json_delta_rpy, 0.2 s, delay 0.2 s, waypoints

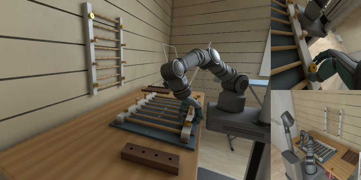R 250 412 63, 11 7 -99, -86 -50 -13, 36, tips 13 15 104, 20 64 105, 5 64 106. Base. Camera 207 930 309, 46 -85 -24, -88 -47 0

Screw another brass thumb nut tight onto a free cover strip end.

{"arm": {"position": {"x": 0.0, "y": 0.1, "z": -0.3}, "rotation": {"roll": -0.5, "pitch": -0.3, "yaw": 29.0}, "grip": 0.47, "thumb": {"thumb_x": 0.0, "thumb_y": -0.2, "thumb_z": 0.0}, "index": {"index_x": 1.0, "index_y": -0.5, "index_z": 0.0}, "middle": {"middle_x": 0.0, "middle_y": -0.1, "middle_z": 0.0}}, "base": {"forward": 0.0, "left": -0.1, "turn_left": 0.0}}
